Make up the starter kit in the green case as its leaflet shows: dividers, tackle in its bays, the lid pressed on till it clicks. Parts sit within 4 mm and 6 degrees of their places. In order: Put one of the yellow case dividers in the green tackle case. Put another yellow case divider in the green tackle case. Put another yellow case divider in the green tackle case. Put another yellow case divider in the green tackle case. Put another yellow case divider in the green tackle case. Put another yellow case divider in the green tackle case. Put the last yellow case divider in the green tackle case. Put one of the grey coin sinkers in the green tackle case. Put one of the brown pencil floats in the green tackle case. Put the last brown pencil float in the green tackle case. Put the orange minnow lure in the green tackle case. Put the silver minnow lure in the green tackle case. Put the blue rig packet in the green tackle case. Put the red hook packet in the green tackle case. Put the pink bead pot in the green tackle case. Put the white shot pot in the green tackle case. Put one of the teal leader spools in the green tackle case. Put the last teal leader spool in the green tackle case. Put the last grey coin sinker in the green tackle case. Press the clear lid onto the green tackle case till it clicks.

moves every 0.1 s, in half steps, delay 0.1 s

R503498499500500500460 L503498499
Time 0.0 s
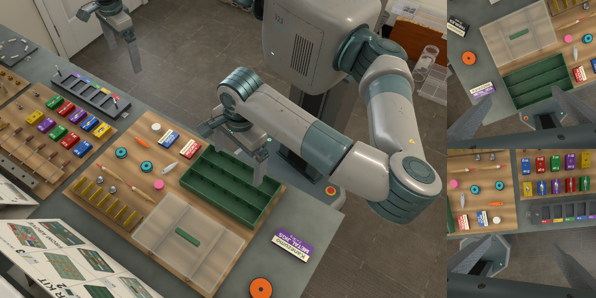C555 R421699478500600500434500575128e419645562 L505699381500600500434500575128e576645335

R511502488500500500460 L512498489
R522508471500500500460 L527498475
R540514445500500500460 L548500450
R555520421500500500460 L567500429
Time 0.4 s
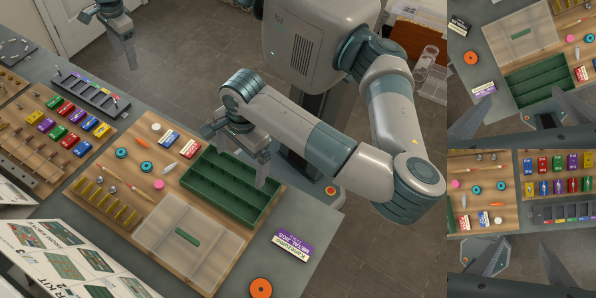C555 R423700474500600500434500575048e418645558 L508699377500600500434500575128e580646333

R567526403500500500468e479482395 L580500414
R573530398e483482382 L586498408
R573530398e486484380 L587498406
R573530398e490490378 L587498406
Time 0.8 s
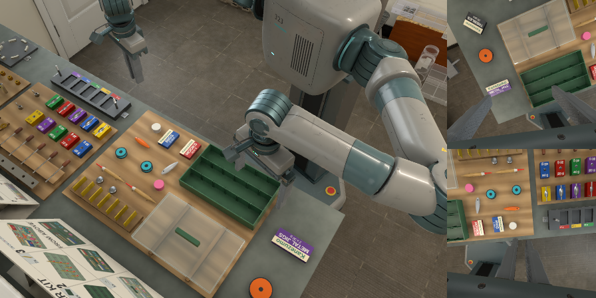C555 R435706455500600501434500575016e414642540 L523700360500600501434499575128e599650331

R572532396e496492372 L587498406
R572532396 L586498408
R572532396 L586498408
R572530396 L586498408e588518516
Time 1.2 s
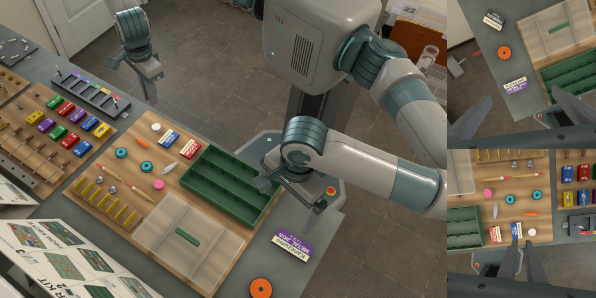C555 R446710440500600501434500575016e414640519 L535699346500600501434499575128e616654332

R564528408499498502500 L577498417e578514516
R553522425 L564498432
R538516451 L544498455
hold
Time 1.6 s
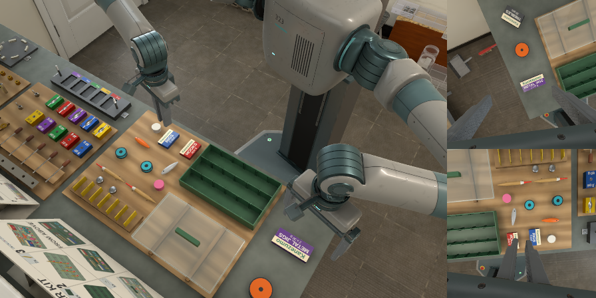C555 R455715426499600501434499575016e417641502 L547700333500600501434499575128e628656335

hold
L502496501
R501498503498500499500
hold
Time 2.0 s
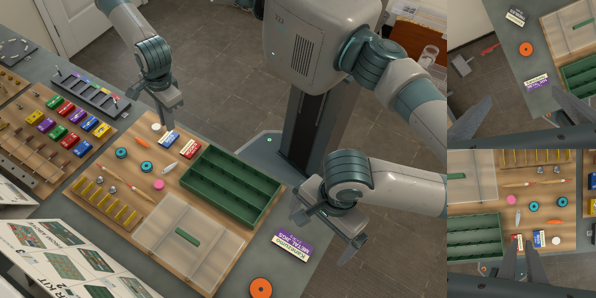C555 R456715425500600500434499575016e417641500 L548700333500600500434500575128e629656335

hold
hold
R499498504 L499496504
L500496507
hold
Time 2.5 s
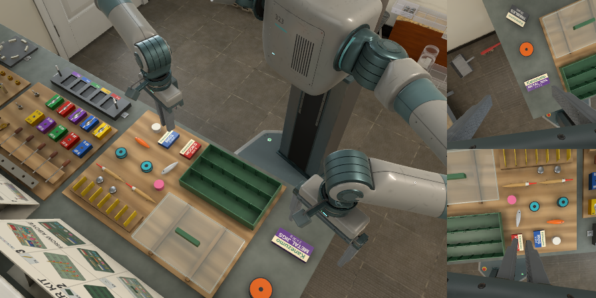C555 R456715425500600500434500575016e417641501 L548700333500600500434500575128e629656335

hold
L501496503
hold
hold
B500500502
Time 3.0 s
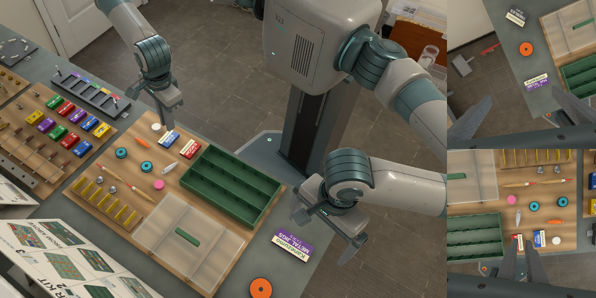C555 R456715425500600500434500575016e417641501 L548699333500600500434500575128e629656335

B499497512
B497492529
B495488545
R503496507 B494486555
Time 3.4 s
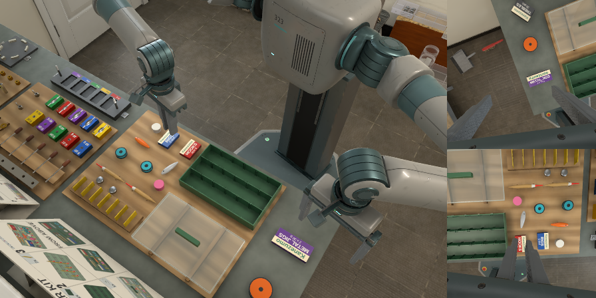C555 R462715417500600500426500568016e416641491 L563699335500600500426500568128e641656344

B494486556
B495488550
B496491536
B498496518
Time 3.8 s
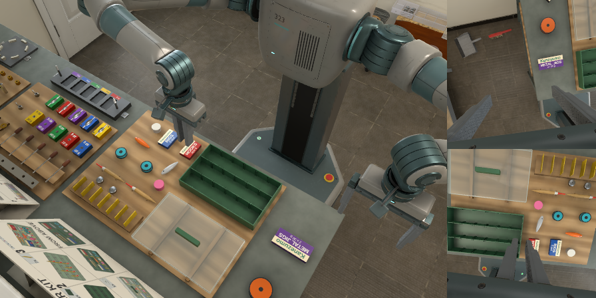C555 R472715409500600500418500557016e416641474 L582699341500600500418500557128e660656361

hold
hold
hold
hold
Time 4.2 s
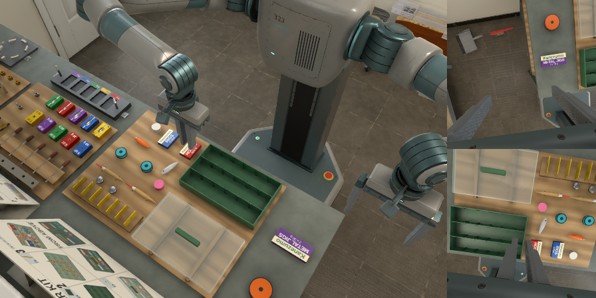C555 R472715408500600500418500557016e416641473 L583699340500600500418500557128e661656362

hold
hold
hold
R483498489
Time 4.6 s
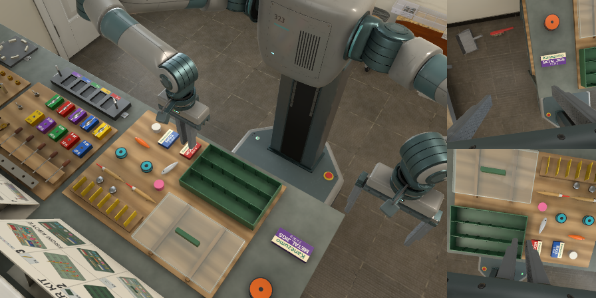C555 R472715409500600500418500557016e416641473 L583699340500600500418500557128e661656362

R466498472
R440512450
R422530433
R410548425
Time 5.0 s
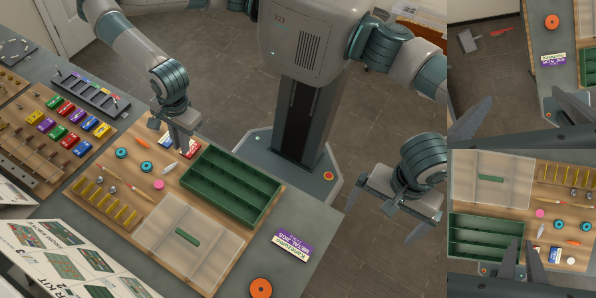C555 R464717402500600501418500557016e416644472 L583699340500600500418500557128e661656362

R408558422e505542474
R407562423
R409566424
R410568423
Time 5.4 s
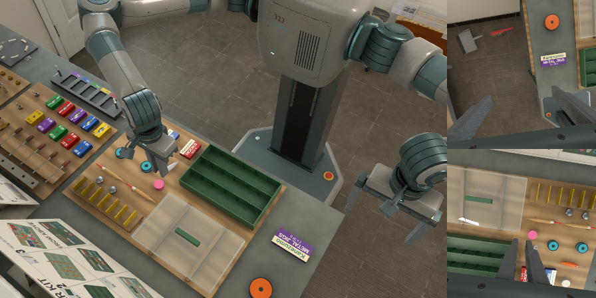C555 R449727388501600501418500557016e417651467 L583699340500600500418500557128e661656362

R411572424496498502500
R413576425
R417578430
R433572445
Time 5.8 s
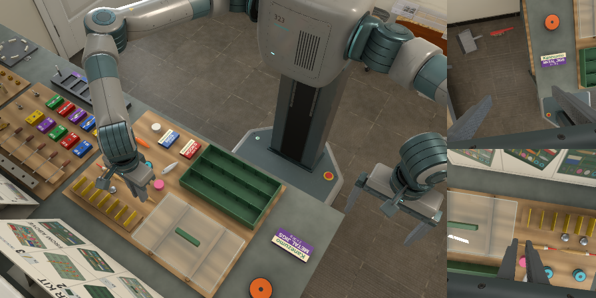C555 R434739376501600501417500556016e421661459 L582699340500600500418500557128e661656362

R451562462
R473540479
R487520491
R496506499499500502500
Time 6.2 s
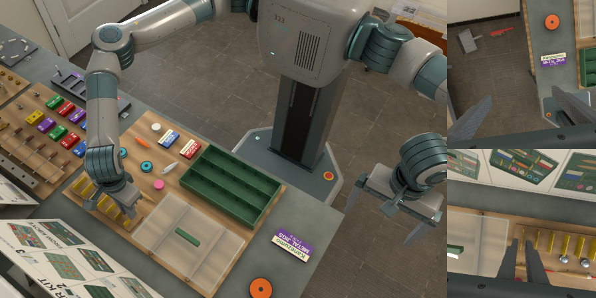C555 R428747370500600500417500556016e424667455 L582699340500600500418500557128e661656362

hold
hold
hold
R499508502
R497516501
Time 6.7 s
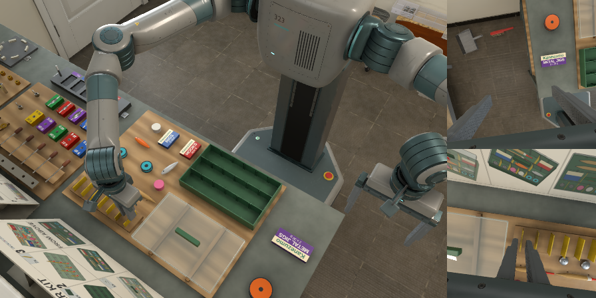C555 R428748370500600500417500556016e424667455 L583699340500600500418500557128e661656362

R497522501
R499522502
R501520503
R501516503
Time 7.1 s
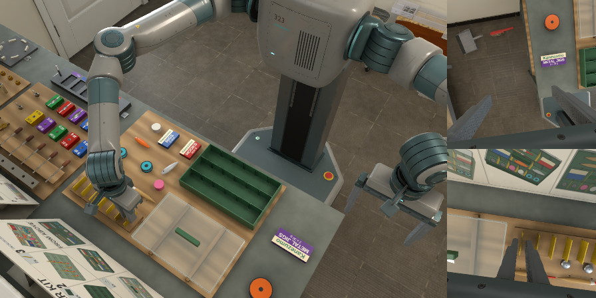C555 R428752370500600500417500556016e424669454 L583699340500600500418500557128e661656362

R501510503
hold
hold
hold
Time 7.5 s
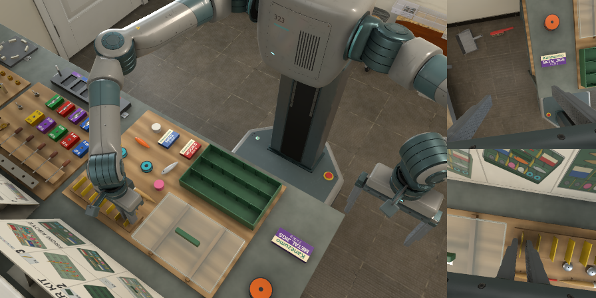C555 R428753370500600500417500556016e424670454 L583699340500600500418500557128e661656362

R499498502500500500484
hold
hold
hold
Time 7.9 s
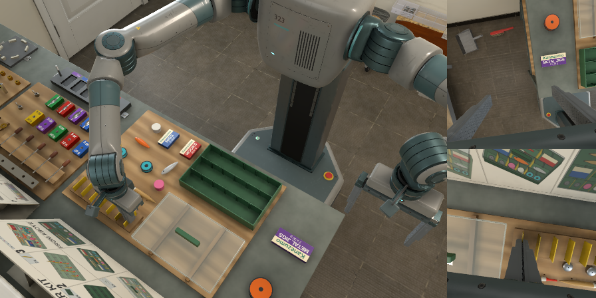C555 R428753370500600500417500556001e425670454 L583699340500600500418500557128e661656362

R501496503
R501486503
R501470503
R501452503
R506438506
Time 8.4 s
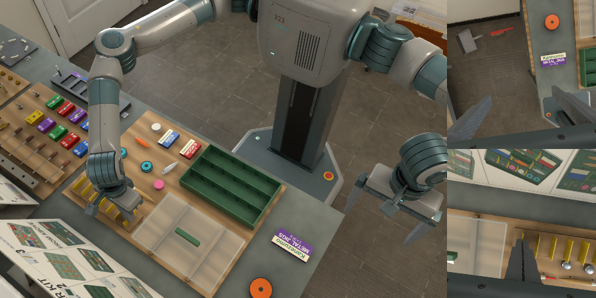C555 R428750370500600500417500556001e424668454 L582699340500600500418500557128e661656362

R531436518
R562442530e489458519
R595456545e489462517
R614468552e491466518
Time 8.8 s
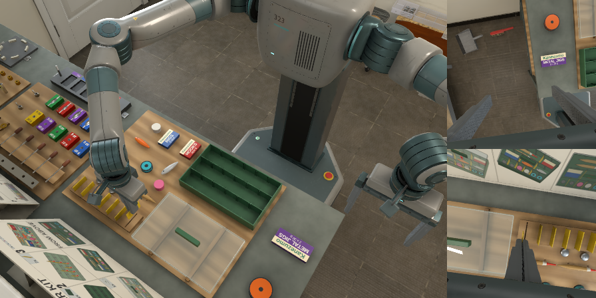C555 R438740374499600500417500556001e422661457 L583699340500600500418500557128e661656362

R627480559
R631488559
R633494560
R633500560
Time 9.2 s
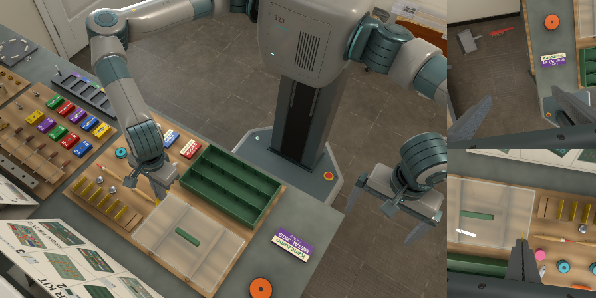C555 R460738384499600499417499556001e422657459 L583699340500600500418500557128e661656362

R635508561
R630514558
R609526549
R581534537
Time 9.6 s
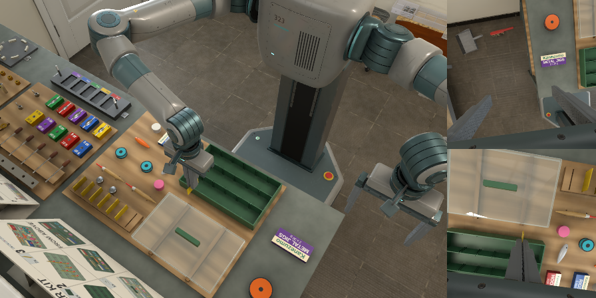C555 R480741392499600500417499556001e424657455 L583699340500600500418500557128e661656362

R547530524e511516483
R523516513e506504492
Re502500497
hold
